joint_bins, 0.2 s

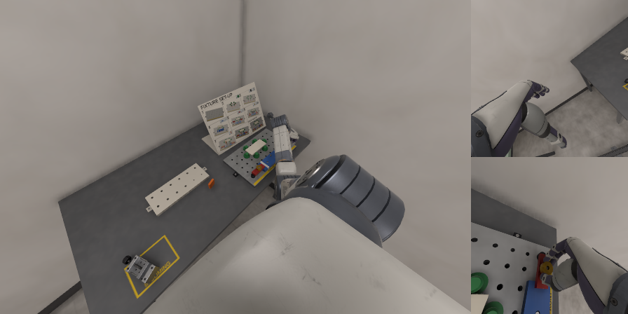R joints 15 24 44 72 -26 -80 61, 360 -722 66, 2 -1 -100, -31 -95 0, 21, tips 15 27 124, 24 63 125, 6 64 125, -10 42 56, -22 42 51. L joints -33 71 82 117 89 -103 9, 331 511 484, 0 0 -100, -100 0 0, 96, tips 15 12 123, 21 -106 124, 4 -106 125, -13 -107 122, -28 -104 102. Torso joints 874. Base. Head -45 50. Camera 104 -54 721, 45 -45 -77, -71 -71 0

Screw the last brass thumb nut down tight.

164 136 131 81 91 101 198 17 128 128 128 128 128 128 128 128 128 128 129 127 128 128 128 128 128 128 128 128 128 128 255 128 128 128 128 128 128 128 128 128 128 128 128 128 128 128 128 128 128 128 128 128
